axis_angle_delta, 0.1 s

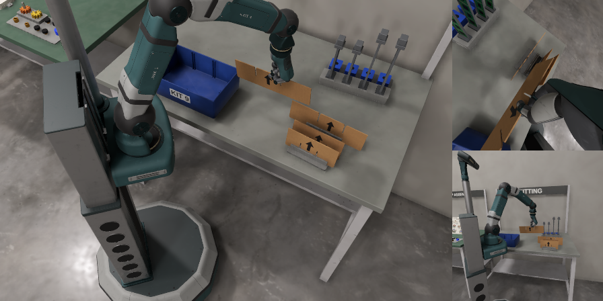R 509 122 224, -32 51 -80, 42 -68 -60, 0, tips 34 54 115, 19 45 120, 5 40 64. Base. Camera 98 -779 1142, 17 57 -81, 96 -27 1

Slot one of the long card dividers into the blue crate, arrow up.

position: -3.8 4.1 0.1; rotation: 0.14 0.96 0.24 0.3; gripper: 0.0; thumb: -1.2 -0.1 0.2; index: 0.0 -0.1 -0.1; middle: 0.0 0.0 0.0
base: 0.0 0.0 0.0
